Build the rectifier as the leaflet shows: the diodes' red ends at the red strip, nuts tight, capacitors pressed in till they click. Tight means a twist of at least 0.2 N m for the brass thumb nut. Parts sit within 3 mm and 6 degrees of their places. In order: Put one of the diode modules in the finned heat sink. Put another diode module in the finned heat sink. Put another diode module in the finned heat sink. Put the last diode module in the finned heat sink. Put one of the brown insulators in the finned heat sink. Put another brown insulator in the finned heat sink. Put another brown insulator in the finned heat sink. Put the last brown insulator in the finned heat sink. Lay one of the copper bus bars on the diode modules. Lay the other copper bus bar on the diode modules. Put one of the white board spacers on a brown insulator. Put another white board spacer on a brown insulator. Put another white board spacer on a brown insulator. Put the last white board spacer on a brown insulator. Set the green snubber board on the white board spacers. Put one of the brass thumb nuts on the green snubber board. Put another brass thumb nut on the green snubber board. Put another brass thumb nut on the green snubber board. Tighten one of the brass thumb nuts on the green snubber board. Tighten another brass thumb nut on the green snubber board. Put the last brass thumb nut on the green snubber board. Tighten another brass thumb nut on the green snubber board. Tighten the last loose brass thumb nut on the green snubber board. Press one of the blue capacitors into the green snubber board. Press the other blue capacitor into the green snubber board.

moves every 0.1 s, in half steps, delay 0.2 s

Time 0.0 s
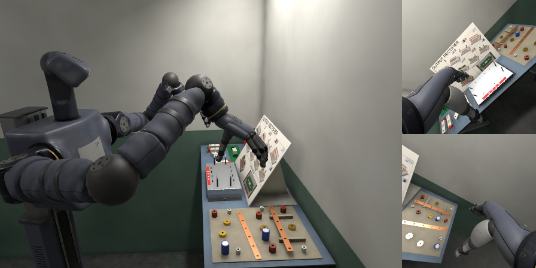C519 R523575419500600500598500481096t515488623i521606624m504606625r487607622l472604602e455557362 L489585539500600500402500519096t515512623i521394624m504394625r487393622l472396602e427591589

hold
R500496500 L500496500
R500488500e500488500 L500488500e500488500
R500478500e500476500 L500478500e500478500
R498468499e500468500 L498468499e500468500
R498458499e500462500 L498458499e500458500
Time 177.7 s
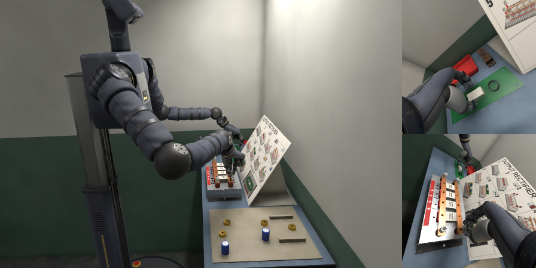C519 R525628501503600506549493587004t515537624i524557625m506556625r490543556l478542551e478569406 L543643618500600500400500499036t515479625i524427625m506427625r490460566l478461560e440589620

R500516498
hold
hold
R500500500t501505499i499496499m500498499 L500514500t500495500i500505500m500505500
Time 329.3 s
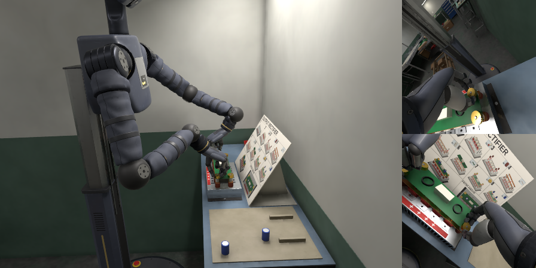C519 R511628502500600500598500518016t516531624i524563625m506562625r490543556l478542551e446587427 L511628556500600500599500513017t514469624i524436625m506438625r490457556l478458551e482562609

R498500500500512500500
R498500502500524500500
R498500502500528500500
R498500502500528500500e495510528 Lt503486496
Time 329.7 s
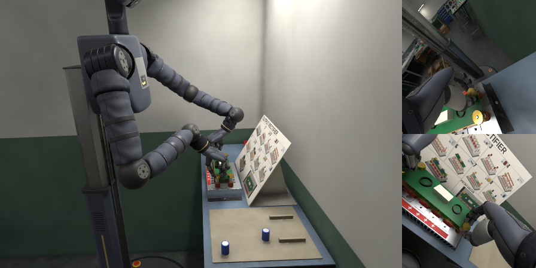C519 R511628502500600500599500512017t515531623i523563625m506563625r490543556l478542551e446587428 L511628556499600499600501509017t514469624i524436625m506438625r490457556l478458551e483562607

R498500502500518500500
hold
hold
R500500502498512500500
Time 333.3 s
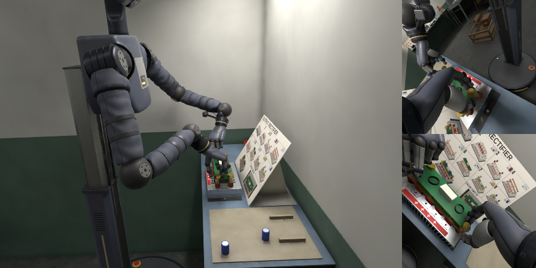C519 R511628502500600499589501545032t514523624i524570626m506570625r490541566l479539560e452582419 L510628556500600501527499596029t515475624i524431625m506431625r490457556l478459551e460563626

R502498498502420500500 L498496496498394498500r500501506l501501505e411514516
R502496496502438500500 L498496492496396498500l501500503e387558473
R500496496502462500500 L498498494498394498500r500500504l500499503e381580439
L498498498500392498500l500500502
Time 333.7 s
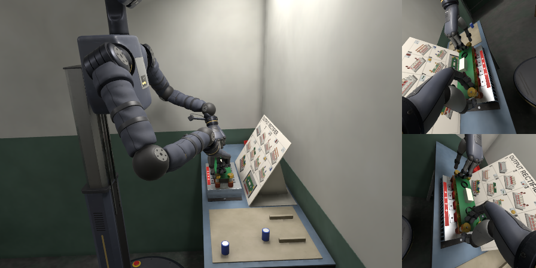C519 R511628502500600499552501586030t515524625i523569625m506570625r490541566l479539560e463571410 L511628556499600501459499591029t515475624i524431625m506431626r490460562l478460556e447564630

L500496498500390498500r500500502e397582383
R500500500 L502498502500388498500r500500501
L502498502502402498500l501501501
L500498500502424498500
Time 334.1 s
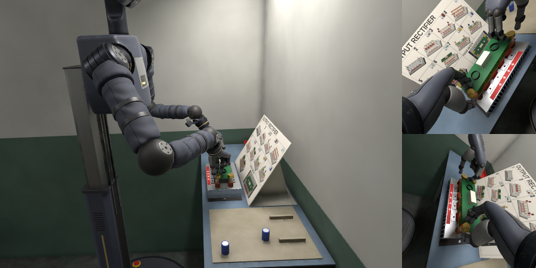C519 R511628502500600499542500591030t515524625i523569625m506570625r490541566l479539560e467567409 L510628555499600500406499534029t515475624i524431625m506431626r490460566l478460558e424581612

L500500502500452498500
L500500502
hold
hold
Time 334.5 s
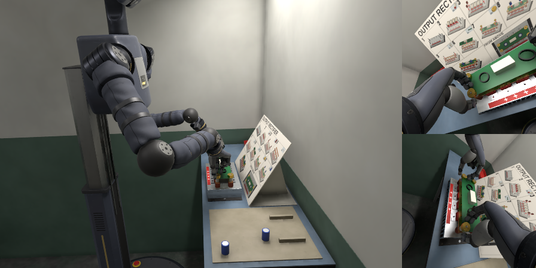C519 R511628501500600500542500591030t515524625i523569625m506570625r490541566l479539560e467567409 L510628555500600500401500486029t515475624i524431625m506431626r490460566l479461559e413590586

R500502498500494500500t500503500i500499500m500499500
R500504496500490500500t500506500i500496500m500495500
R500504498500492502500t500506500
R498502500500492502500t500506500i500495500m500495500
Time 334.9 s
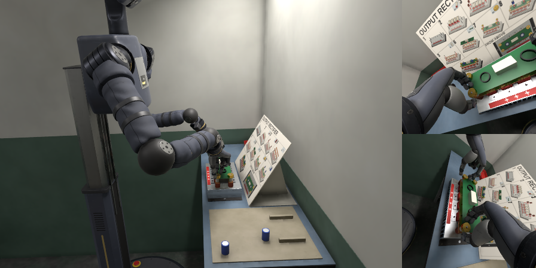C519 R511628501500600500538500592026t515527625i523568625m506568625r490541566l479539560e468567409 L510628556500600500401500486029t515475624i524431625m506431626r490460566l479461559e413590586

R498500502500490500500t500505500i500495500m500495500
R500500502500490500500t500502499i500499500m500499500
R500500500500490500500t501511496i499496498m500496498r500500499l500500499
Rt502521492i499492497m500492496r500500497l501500497 L500500500
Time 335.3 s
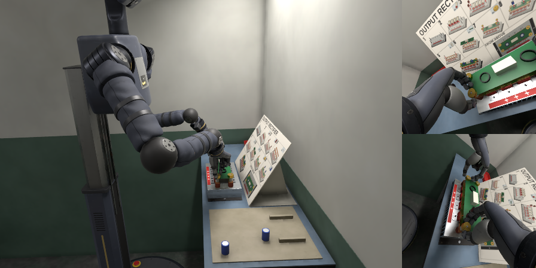C519 R511628501500600500533500594020t515529625i524564626m506564626r490541566l479539560e469566409 L510628556500600500401500486029t515475624i524431625m506431626r490460566l479461559e413590586

R500500500500514500500t502523492i499490497m500491496
R498500502500536500500t501518495i499492498m500493497r500500497l501501497
R498500502500546500500t502519494i498492498m500492497r500500497l501500498
R500500502500546500500t504521493i498491497m499490496l500500498
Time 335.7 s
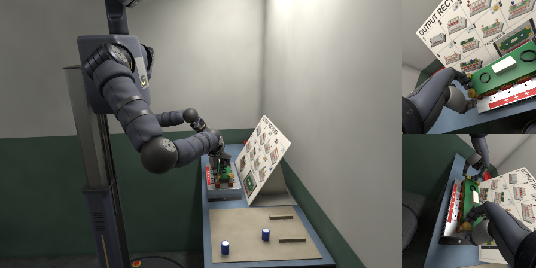C519 R511628501500600500542501591017t514531624i524563625m506564625r490541563l479540557e467567409 L510628556500600500401500486029t515475624i524431625m506431626r490460566l479461559e413590586

R502502502500538500500t506524491i498491497m499488495r500500497l500500498
R502502500500528498500t507525491i499491497m499487495l500500498
R504500498500516498500r500501497l500501498
Rl500501498
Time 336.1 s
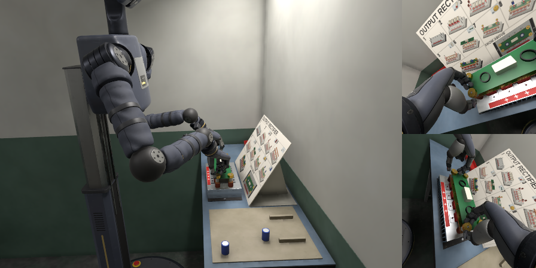C519 R510629502500600500566500576016t512532624i523561624m506565625r490540559l479540554e460574411 L510628556500600500401500486029t515475624i524431625m506431626r490460566l479461559e413590586

hold
Rt509525491i498493498m499486494r500501498l500501498
R504500498498502500500
R504500498498512500500
R504502498500522500500
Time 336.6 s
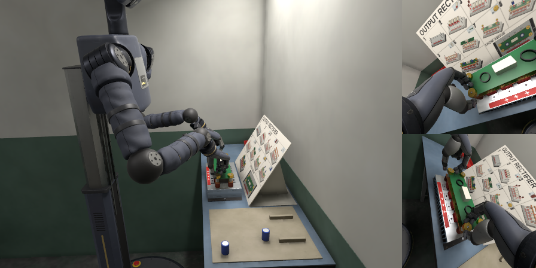C519 R510629502500600500567500574016t512532624i524561624m506565625r490541557l478541552e459574412 L510628556500600500401500486029t515475624i524431625m506431626r490460566l479461559e413590586

R504500498500526500500
R504500496498526500500
R504502496498518500500t510525491r499501500
hold
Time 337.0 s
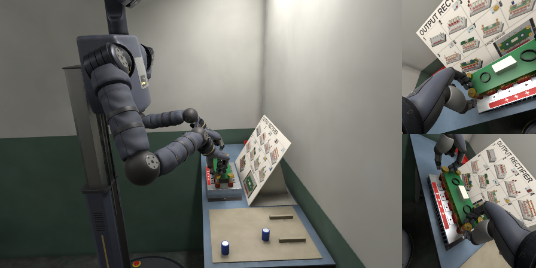C519 R510628502500600500578500563016t512532624i524560624m507566625r490542556l478542551e455578415 L510628556500600500401500486029t515475624i524431625m506431626r490460566l479461559e413590586

R504500496
Rt512524490m499485493
R504500496500504500500
R504500498500512500500
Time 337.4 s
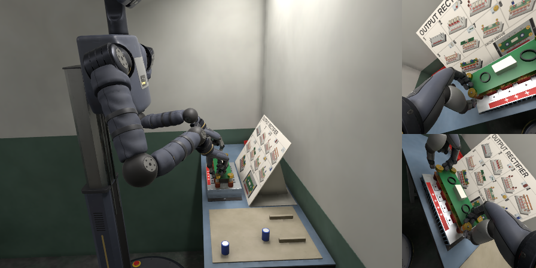C519 R510629502500600500581500559015t512533624i524560625m506566625r490543556l478542551e454579415 L510628556500600500401500486029t515475624i524431625m506431626r490460566l479461559e413590586

R504500498500522500500e489512514
R504500498500528500500
R504500498498528498500
R504500498498518498500
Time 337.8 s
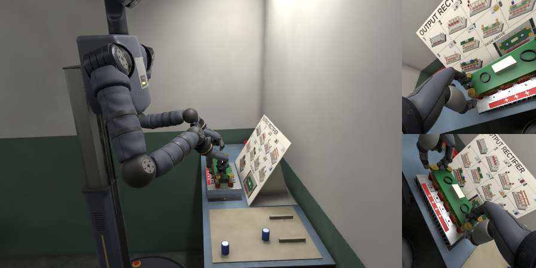C519 R510629502499600501588500547015t512533624i524561625m505565625r490543556l478542551e452581418 L510628556500600500401500486029t515475624i524431625m506431626r490460566l479461559e413590586

hold
Rt513524491i497492497m500485494
hold
Rt511518494i498494498m500489496 L502500500500498500500t500496500i500504500m500505500
Rt504506499i499498500m500496499 L502504500500496500500
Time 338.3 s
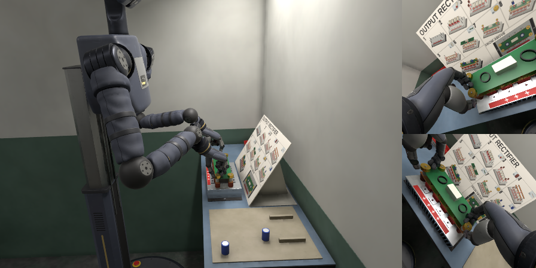C519 R510629502500600500591500541015t512533624i524561625m505565625r490543556l478542551e450583420 L510628556500600500401500486029t515475624i524431625m506431626r490460566l479461559e413590586

R504498496t500499500i500501500m500501500 L500506498500492500500t500496500i500505500m500506500
Rt500498500i500503500m500502500 L500504498502490500500t500496500i500505500m500506500e502502492
Rt501498500i500504500m500503500 L500502498502490502500t500496500i500502500m500503500
Rt501497500i500504500m500504500 L500500498500492502500t501498500m500502499e508500504
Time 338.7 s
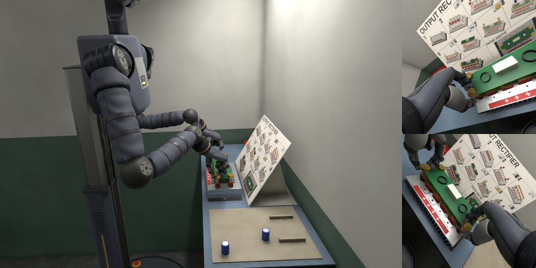C519 R510628502500600500591500541019t511531624i525562625m505567625r490543556l478542551e450583420 L510628556501600500402500482021t515472624i524435625m506436626r490460566l479461559e413591584

R500498500t502494500i499504500m500502500r500500503l500499504 L500500500500492500500t502492498i499503499m500504498r500500498l500500499e508500510
R500484502500498502500t503495500i499504500m501500500r500499504l500499503 L500502500500490500500t503486496i499506498m500507497r500500497l500500497e508500508
R502470502500492502500r500498507l501498506 L500500500500498500500t503484495i499507498m499508496e507498516
R514474499500476500500t502500500r500499504l500499503 L500500500500538500500t502484495i499508497m499510496r500500497l501499497e513484571
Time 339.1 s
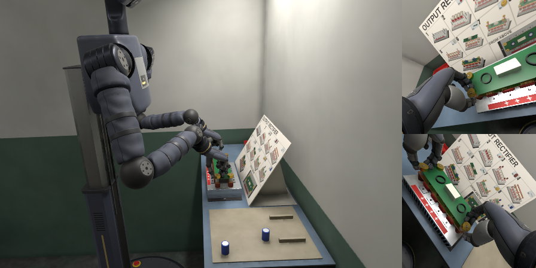C519 R511628501500600500592500540026t512527624i525567625m505570625r490543557l478541552e450583420 L510628556500600501403500476020t514471625i524437625m506437626r490460566l479461559e414591585

R524484499500458500500r500501503l500500503 L500500500500580500500i498508498r500500497
R528492501500444500500r500500502l500500502 L500500498498598500500i498509498m500509497l501499498
R532496501500436500500r500500502 L500500498498602500500m500508497r500500497l500500498
R534496498500434500500 L500500498498602502500
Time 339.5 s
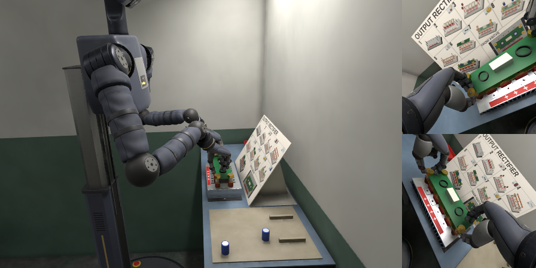C519 R514623502500600499580500561030t515525624i524569625m506569625r490542563l478540557e460576414 L510628556500600501401500514017t515469624i524437625m506438625r490460561l479460555e421583608

R534496496502436502500r500499501l501500501 L500500498498600502500r500499497l500500498
R530498497502446502500 L500500500498596502500
R524502497502454500500r500499501 L498498500498594502500e598432540
R516504501502466500500 L498500502498596500500r499499499l500499499e597444518
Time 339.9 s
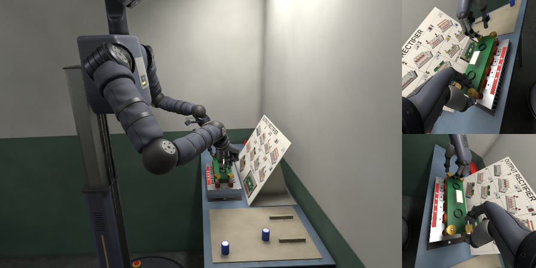C519 R520622502500600499547501588030t515525624i524569625m506569625r490541565l478539559e471567412 L511628556501600501432500573017t515470624i523437626m506439625r490460559l479460553e437569627

R510504502502480500500 L500500504498598500500
R504506500500490500500 L500500502500600502500
R500506500500494500500 L498500502500604502500t500486496i499510497r500499499l500499499
L498500502500604502500
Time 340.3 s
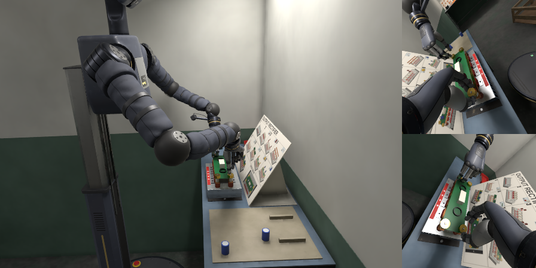C519 R525623502500600500522500598030t515525624i524569625m506569625r490540566l479539559e477563413 L511628556501600500498500600017t516469624i524436626m506438625r490459557l479459552e457559631

L498500500502602502500
R500500500 L498500500502602500500e575498441
L498500502502602500500
L500500502502586500500
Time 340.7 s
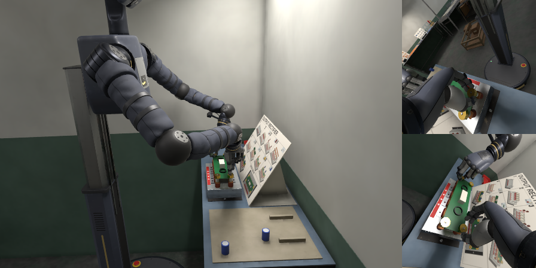C519 R525624502500600500519500598030t515525624i524569625m506569625r490540566l479539559e478563414 L511628556500600499576500565017t514470624i524437626m506438625r490458556l478458551e476561617

L500500500502566502500
L500498502500538500500
L500500502500514500500
hold
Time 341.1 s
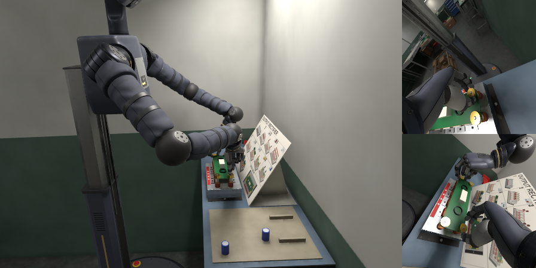C519 R525624502500600500519500598030t515525624i524569625m506569625r490540566l479539559e478563414 L511628556500600500599500515017t514470624i524437626m506438625r490458556l478458551e484560609

hold
R500510500t500501500i500499500m500498500
R500520500t500504500i500496500m500495500
R498520500m500495500
